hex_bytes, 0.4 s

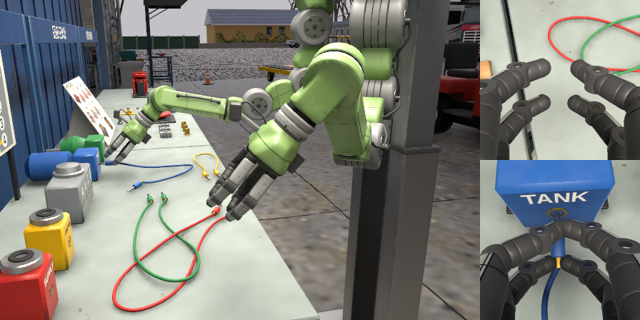R -420 364 1285, -67 73 -13, -19 0 98, 0, tips 18 -1 145, 18 7 147, -18 7 146, -18 -11 145. L -26 243 597, -64 77 2, 3 0 100, 16, tips 18 16 147, 18 -16 147, -18 -16 146, -18 16 147. Base. Camera 427, 0 28 96, 100 1 0

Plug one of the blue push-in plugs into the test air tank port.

8397FC81B8079DF80DFFF8008008008008008008008008008008008008008037FB800800800DE6800800800800800800800800800800800800800800800
